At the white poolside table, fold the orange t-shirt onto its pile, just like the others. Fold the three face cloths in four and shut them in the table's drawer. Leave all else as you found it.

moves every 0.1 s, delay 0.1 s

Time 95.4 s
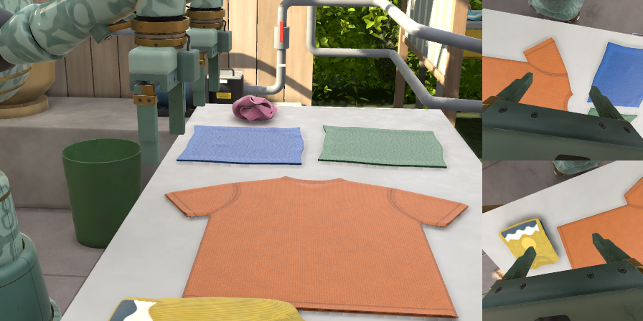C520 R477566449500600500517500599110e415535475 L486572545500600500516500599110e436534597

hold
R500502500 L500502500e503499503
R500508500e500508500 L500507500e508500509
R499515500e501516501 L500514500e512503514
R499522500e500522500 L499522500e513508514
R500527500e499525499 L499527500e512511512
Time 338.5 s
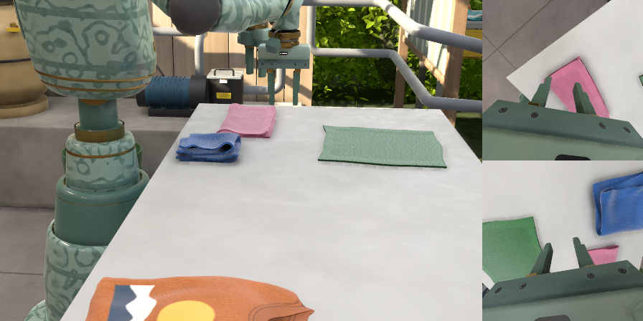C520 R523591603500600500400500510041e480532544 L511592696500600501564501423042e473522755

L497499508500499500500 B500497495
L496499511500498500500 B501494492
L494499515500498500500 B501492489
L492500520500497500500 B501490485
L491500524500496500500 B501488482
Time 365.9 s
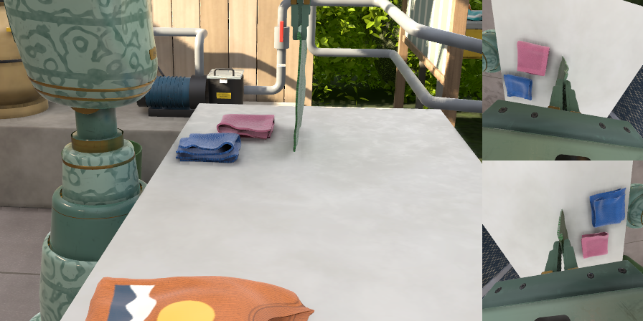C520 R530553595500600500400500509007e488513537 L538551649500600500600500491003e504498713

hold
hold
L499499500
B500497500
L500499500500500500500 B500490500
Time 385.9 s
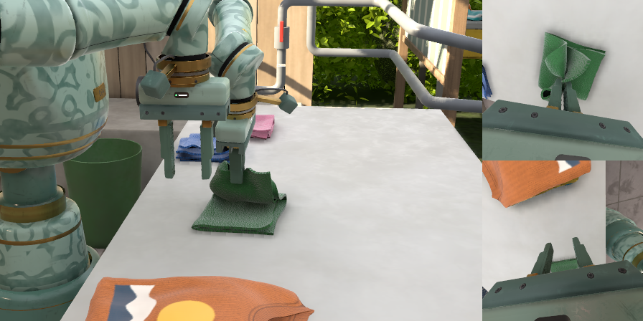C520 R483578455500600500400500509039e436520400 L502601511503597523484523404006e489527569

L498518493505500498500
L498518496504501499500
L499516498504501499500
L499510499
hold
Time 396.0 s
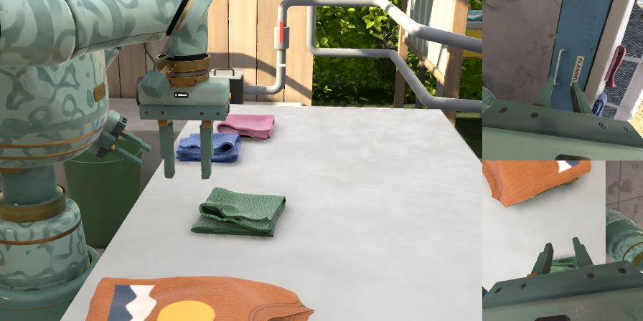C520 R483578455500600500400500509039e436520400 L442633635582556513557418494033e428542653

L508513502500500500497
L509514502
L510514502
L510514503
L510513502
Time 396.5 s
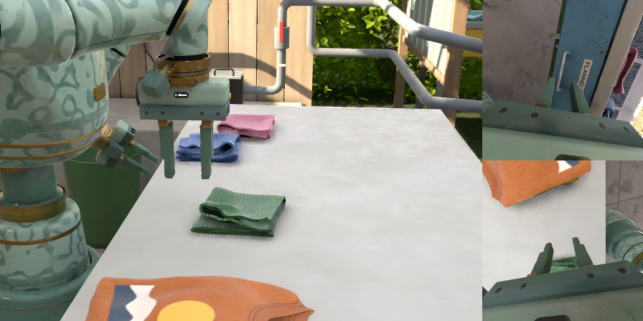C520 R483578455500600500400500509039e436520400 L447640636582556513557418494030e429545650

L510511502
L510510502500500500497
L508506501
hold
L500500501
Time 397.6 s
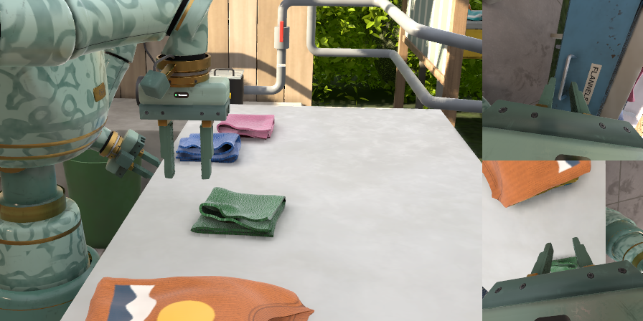C520 R483578455500600500400500509039e436520400 L452645637582556513557418494027e431549647

L507504502
L507504502
L506505501
L506504501
L506504502
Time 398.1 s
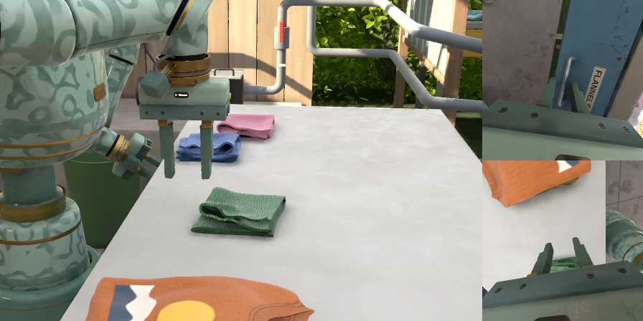C520 R483578455500600500400500509039e436520400 L456648638582556513557418494027e432550646

hold
L501501500
L500500500
L500500500500500501485
hold
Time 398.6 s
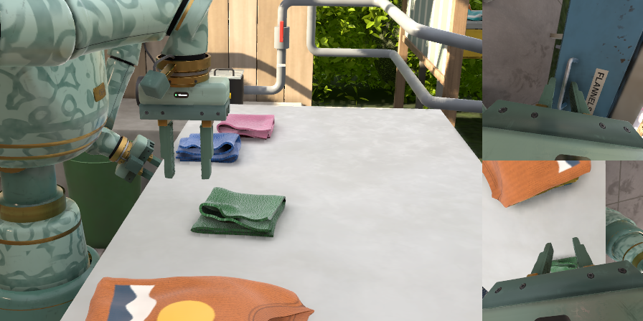C520 R483578455500600500400500509039e436520400 L457649639582556513557418494023e433550645

hold
hold
L499500500500500500487
hold
hold
hold
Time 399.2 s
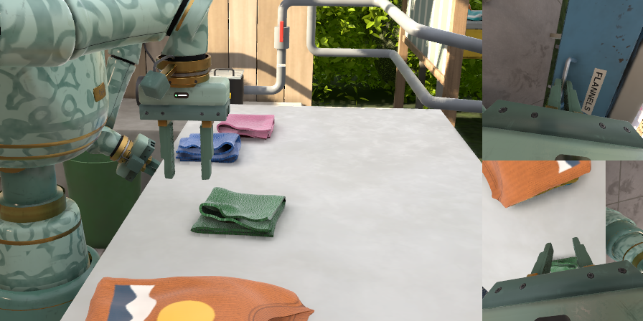C520 R483579455500600500400500509039e436520400 L458648639582556513557418495008e433550646

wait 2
L496502500
L495502501
L492502501
L489502501e499502498
L485502502e498502498
L481502502
L478501502
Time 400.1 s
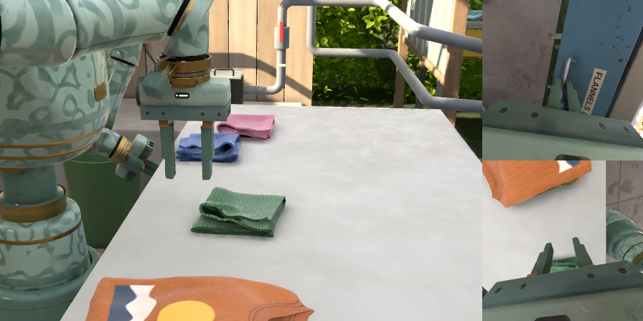C520 R483579455500600500400500509039e436520400 L457648639583555513556417495008e433551645

L478501502501500502500
L478501502
L478501503
R499499500 L482501502
hold
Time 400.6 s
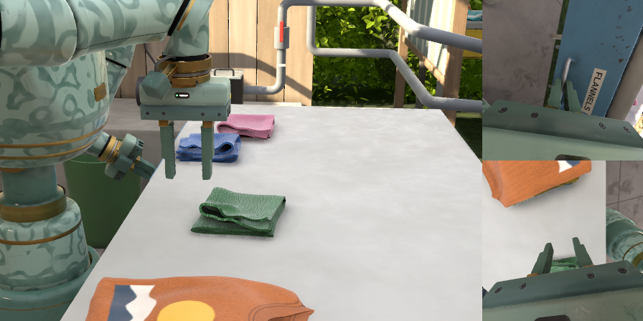C520 R483579455500600500400500509039e436520400 L450648639583555513555417495008e429552645

hold
hold
L488501502
L483501502
L478501503
L476501503
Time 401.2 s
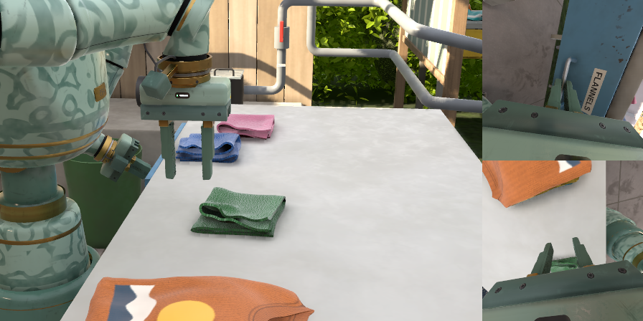C520 R484579455500600500400500509039e436520400 L447648639583555513555417495008e427552645

L474501503
L473501503
L471501503
L469501504
L467501504e487504496
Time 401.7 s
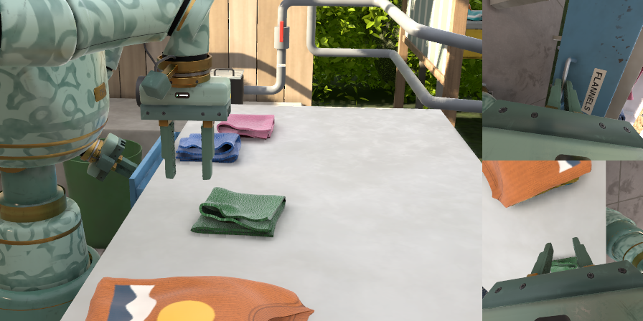C520 R483579455500600500400500509039e436520400 L438648640583554513555417495008e422553644

L467501504
L467501504
L466500504
L465500504
L466500504
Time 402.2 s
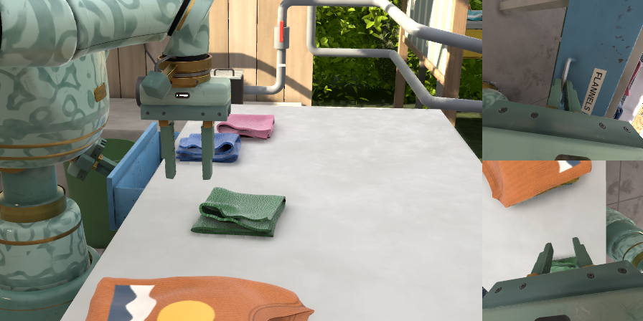C520 R483579455500600500400500509039e436520400 L425648641583554513555417495008e414555641

L467500504
L467500504
L467500504
L468500504
L470500504
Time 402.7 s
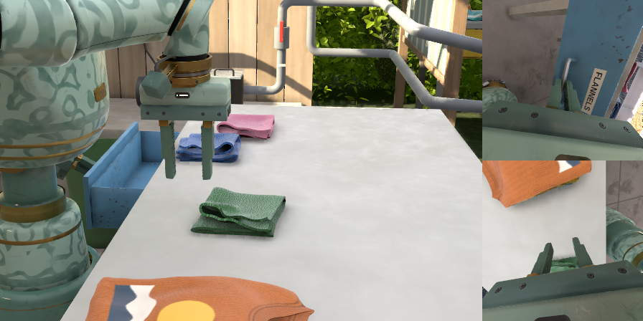C520 R483579455500600500400500509039e436520400 L412649642583555513555417495008e404557637

L472500504
L474500504
L475500503
L478500503
L481500503
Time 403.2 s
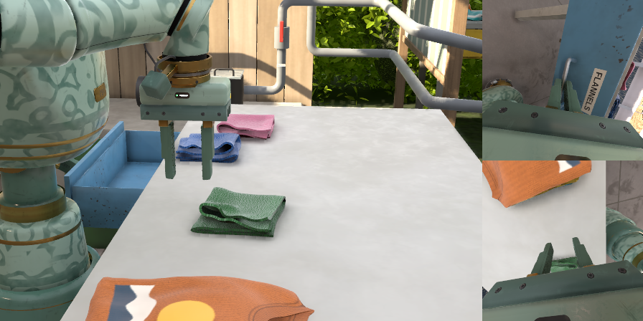C520 R483579455500600500400500509039e436520400 L402649643583555512555417495008e396558632

L486499502
hold
hold
hold
L495500501501499502510
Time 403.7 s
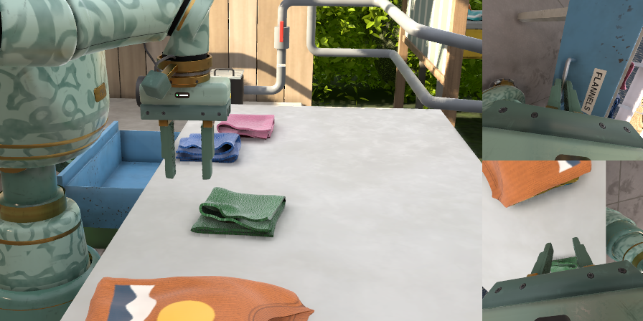C520 R483579455500600500400500509039e436520400 L399649643583555512556417495008e393558630

L498500501501499502520
hold
L500499500501500500500
L494495499
L487490498e497498501
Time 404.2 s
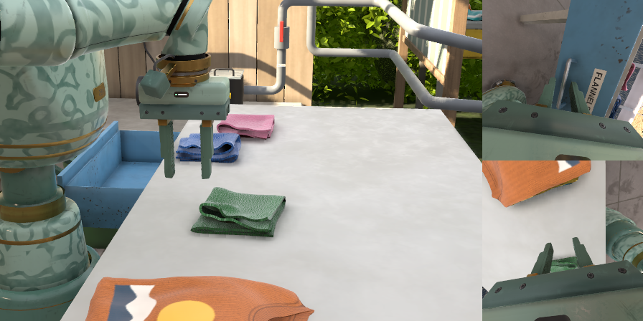C520 R483578455500600500400500509039e436520400 L398648643582556514557418495028e393558631

L484488498
L485489498500500500503
L491493499
hold
hold
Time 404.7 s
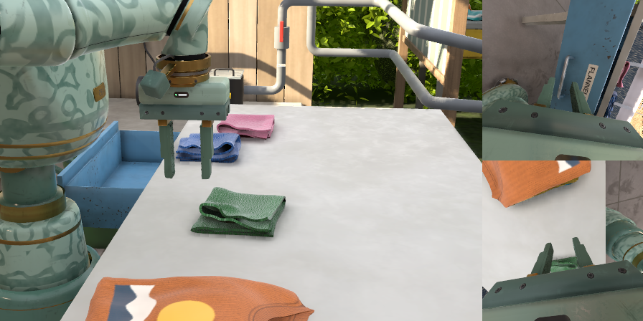C520 R483578455500600500400500509039e436520400 L391644642582556514557418495031e391556632

L500500499
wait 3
L501500501
L502500501500501500500 B500500502
L504500500 B500500505
L506500500500502500500 B500500508
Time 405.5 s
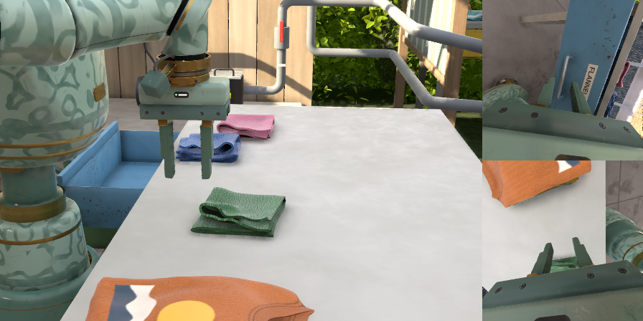C520 R483578455500600500400500509039e436520400 L392644642582556513557418495031e391556632

L508500500500502500500 B500500511
L510500501500503500500 B500500513
L512500501500503500500 B500500515
L514500501500503500500 B500500516
L515500501500504500500 B500500518
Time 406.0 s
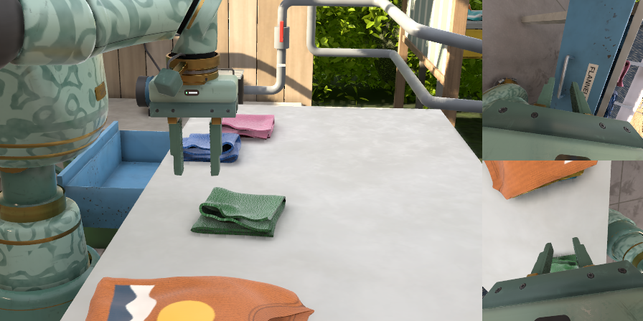C520 R486578458500600500400500505039e442520401 L392644642582556513557418494031e391556635

L516500502500504500500 B500500520
L517500501499504500500 B500500522
L518499501500505499500 B500500523
L518500501500505499500 B500500524
L518500501500505500500 B500500524
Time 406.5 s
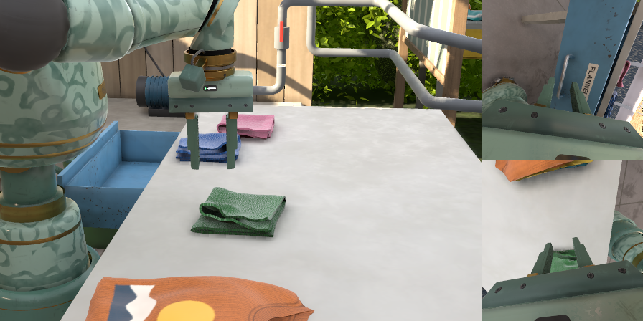C520 R492578465500600500400500497039e451520405 L392644642582556513557418494031e389554639

L519500501500505500500 B500500524
L519500501500505500500 B500500523
L518500501500505500500 B500500523
L517499501500505500500 B500500523
L517500502500504500500e515499507 B500500522
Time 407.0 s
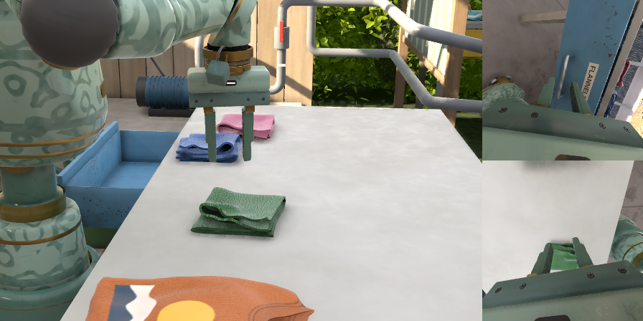C520 R497578473500600500401500488039e462520409 L392644642582556513557418494031e386553642

L516500501499504500500 B500500520
L515500501499504500500 B500500518
L512499501500503500500 B500500516
L511500500500503500500 B500500514
L509500500500503500500 B500500512
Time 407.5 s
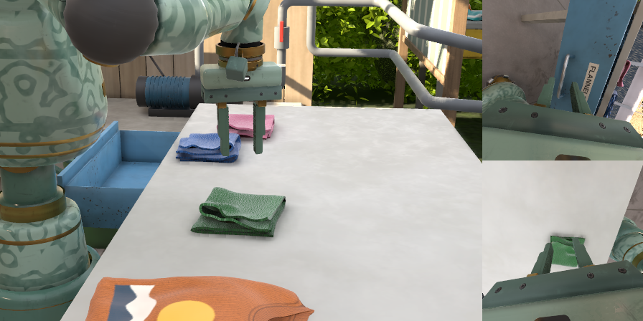C520 R501578480500600500402500481039e471520414 L392644642582556513557418495031e384552645

L507500500 B500500510
L506500501500501500500 B500500508
B500500505
L501499500
hold
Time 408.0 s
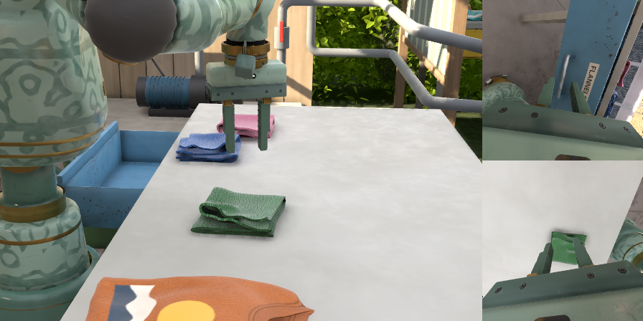C520 R503578483500600500403500478039e475520416 L392644642581556514558418495031e383551645

hold
hold
L500491502497496502500
L500482503495492505500e502476522
L502477504494491506500e500468526
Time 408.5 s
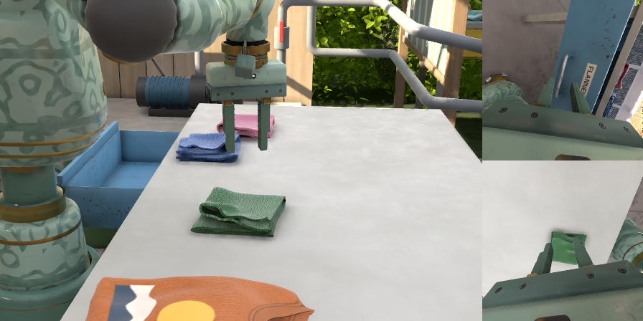C520 R503578483500600500403500478039e475520416 L391641643580559515559420499031e383550647

L504476503493491505500e499467524
L506474503493491505500
L507474503493492505500
L510473502493492505500
L513473502493491505500
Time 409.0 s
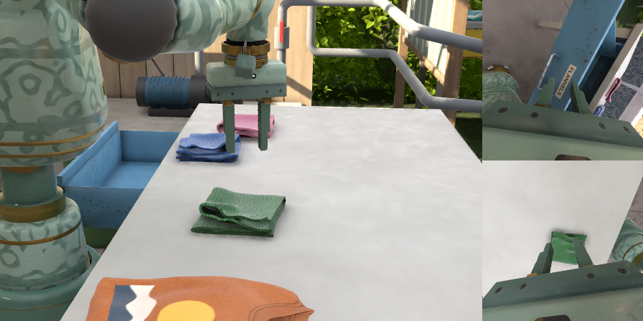C520 R503578483500600500403500478039e475520416 L394628644569569520566428519031e384532660

L515473501493491505500
L517474501493491505500
L521475500494491505500
L523476499494492505500
L525478497493492505500
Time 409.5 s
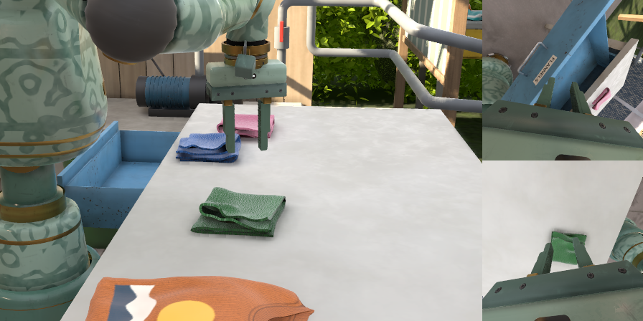C520 R503578483500600500403500478039e475520416 L402614645558578522568438540031e383511667

L527479496493491505503
L529480496493491506500
L530482495493491506500
L530484493493491505500
L531485492494491505504
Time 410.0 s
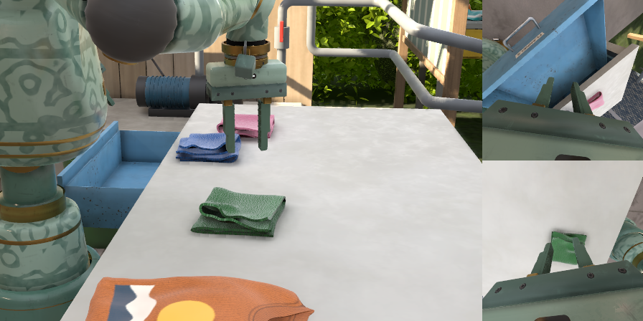C520 R503578483500600500403500478039e475520416 L417604642546586520565452558034e380495667

L532487492494492506500
L532489491493491506500
L532490490493491506500
L529491490494491505500
L518495493496495503500
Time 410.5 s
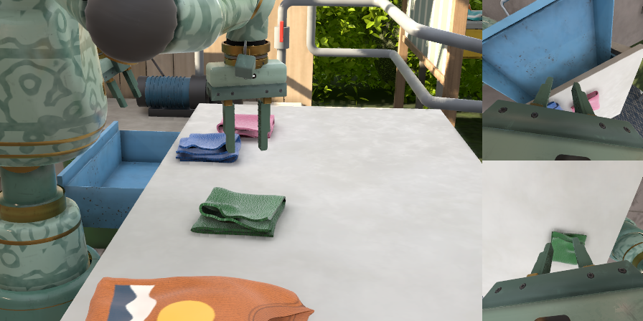C520 R503578483500600500403500478039e475520416 L435597638534593516559466573038e382495668

L506498498498498502503
hold
hold
hold
hold
L513498495498496502500
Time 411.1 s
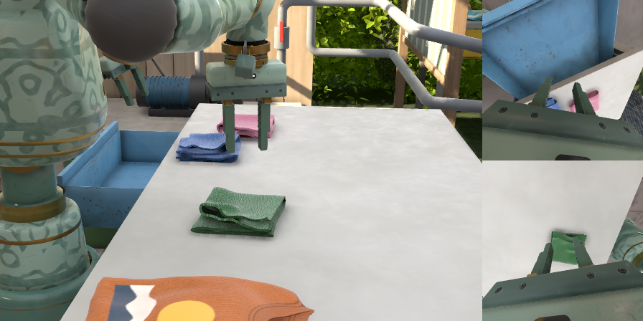C520 R503578483500600500403500478039e475520416 L438597637531594514557469576041e383497668

L526495491495492504503
L532494488493491506500
L532495487493491506500
L531496486493491506500
L529497487493491506504
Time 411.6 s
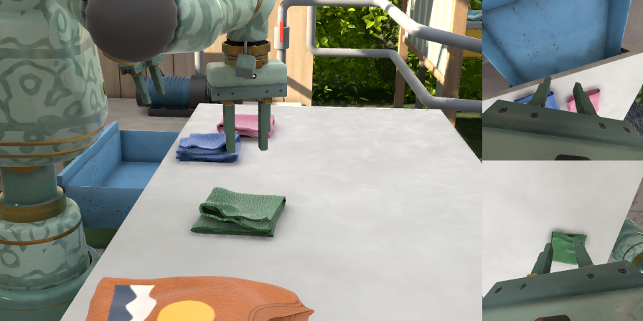C520 R503578483500600500403500478039e475520416 L450594632523597509549480585044e391505669

L529497487494491506500
L528498486494490505500
L527499486493490505500
L526500487493491506500
L525500488493491506500
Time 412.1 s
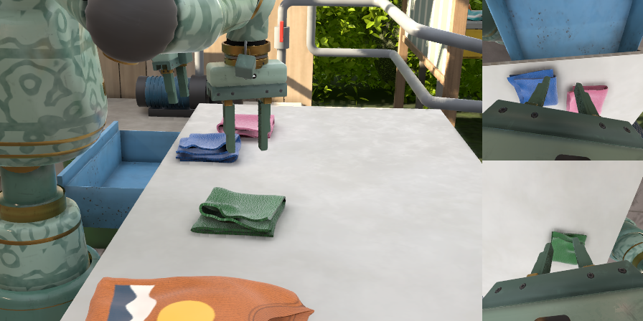C520 R503578483500600500403500478039e475520416 L466593625512599500534496594048e406515668

L524500487493491505503
L522500487494491505500
L521500488494491506500
L520501489493491506500
L518501490494491505500
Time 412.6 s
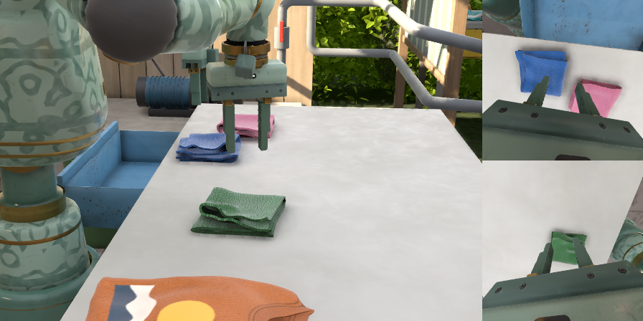C520 R503578483500600500403500478039e475520416 L479593619502599489518511598051e419521664

L510500493496494503500
hold
hold
hold
hold
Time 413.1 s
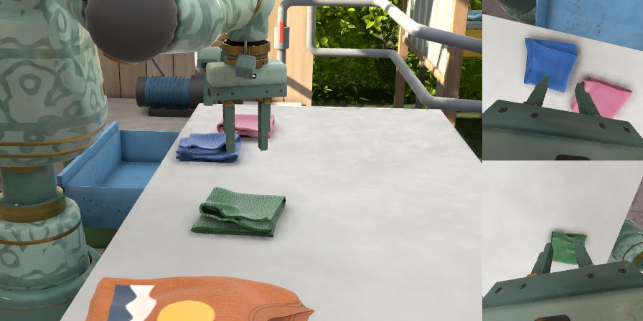C520 R503578483500600500403500478039e475520416 L484593616498598482509518598051e424523662

L500500500
L500503500
L500507500499500500500
L500511499
L500513498498500500500
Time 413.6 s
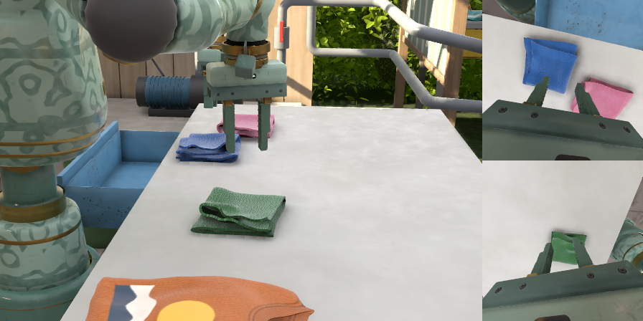C520 R503578483500600500403500478039e475520416 L484595616498598482509518598051e424524662

L500515498498500500500
L500516498498500500500
L500517498498500500500
L500516498498500500500
L500516498
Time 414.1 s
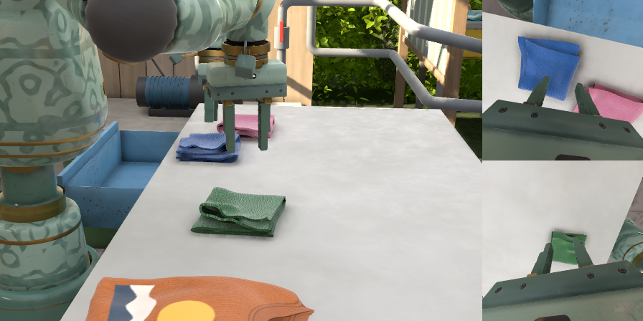C520 R503578483500600500403500478039e475520416 L484604615498598478509522597051e424528660

L500517498
L500516498
L499515499
L500513499
L499513499
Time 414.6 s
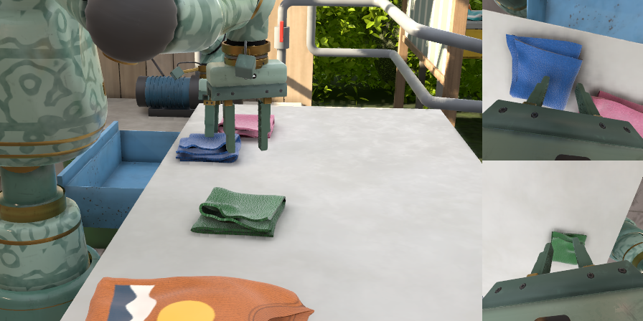C520 R503578483500600500403500478039e475520416 L484613614498597478509522597051e425532657

L499509499
L500504499
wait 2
L499502499
L499504498
hold
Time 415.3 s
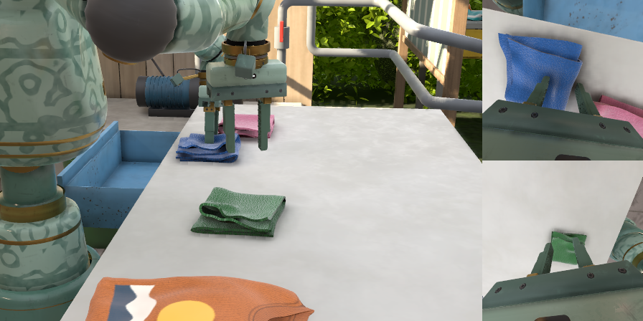C520 R503578483500600500403500478039e475520416 L484616614498597478509522597051e425534656

hold
hold
L499504496499500500496
L499503495499500500490
L499503494
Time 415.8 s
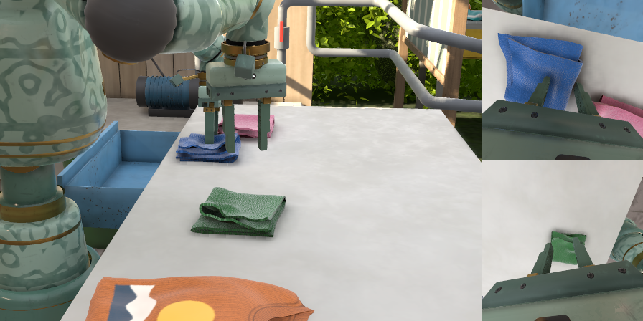C520 R503578483500600500403500478039e475520416 L484616613498598478509522597041e425534656

L499502495500500500490
L499501495500500500490
L499502496500500501495
L499502496
L499501497500500500490
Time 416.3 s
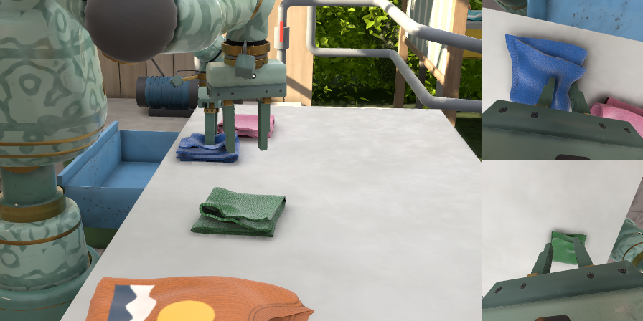C520 R503578483500600500403500478039e475520416 L484616611498597477509523597028e426535656

L499501497
L499502497501500500492
L499502496
L499502496500500500491
L499502497500500500491
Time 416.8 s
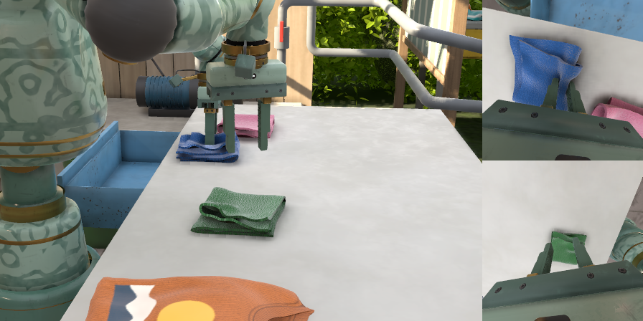C520 R503578483500600500403500478039e475520416 L484615609498597478509522597015e426535655

L498502498500500500492
L498502499500500500492
L499503499500500501493
hold
hold
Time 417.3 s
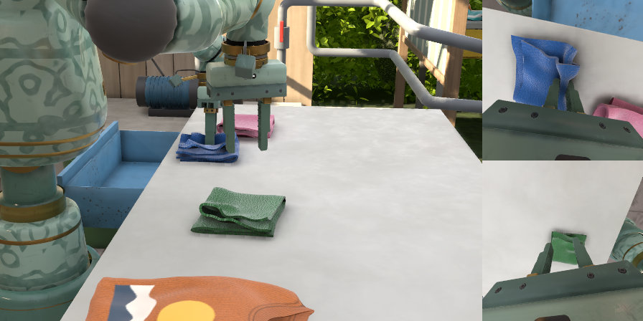C520 R503578483500600500403500478039e475520416 L484615609498597477509523597014e426535655

hold
hold
L498495499501500500500
L498487499
L498482499501500500500
L498479500501500500500
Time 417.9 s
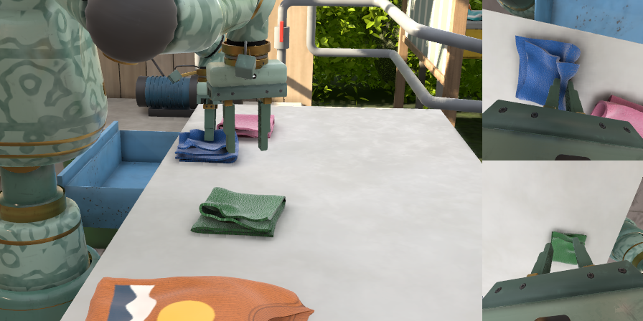C520 R503578483500600500403500478039e475520416 L484612608498598478509522597012e426534656

L496477501501500500500
L495477502501500500500
L493476503501500500500
L492476504501500500500
L489477505501500500500
